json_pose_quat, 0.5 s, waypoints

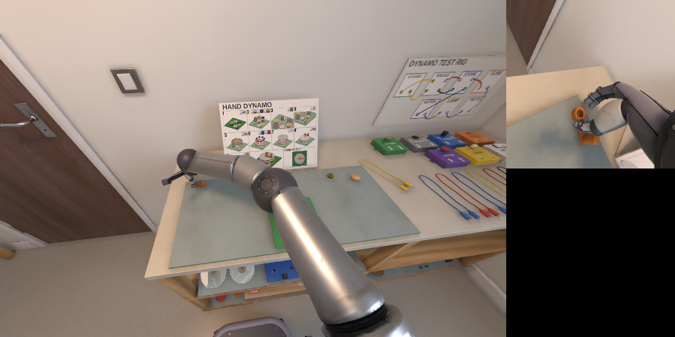R 619 173 38, -1 0 -100, 93 36 -1, 32, tips 13 17 105, 20 61 106, 5 62 105, -9 34 55. Base. Camera 133 -11 544, 72 -9 -69, -13 -99 0
{"arm": {"position": [0.619, 0.173, 0.038], "rotation": [0.002, -0.565, -0.825, 0.002], "gripper": 0.032, "thumb": [0.013, 0.017, 0.105], "index": [0.020, 0.061, 0.106], "middle": [0.005, 0.062, 0.105], "ring": [-0.009, 0.034, 0.055]}, "base": [0.000, 0.000, 0.000]}

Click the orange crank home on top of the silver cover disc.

{"arm": {"position": [0.619, 0.173, 0.023], "rotation": [0.001, -0.567, -0.824, 0.003], "gripper": 0.027, "thumb": [0.013, 0.020, 0.105], "index": [0.020, 0.059, 0.106], "middle": [0.005, 0.059, 0.105]}}
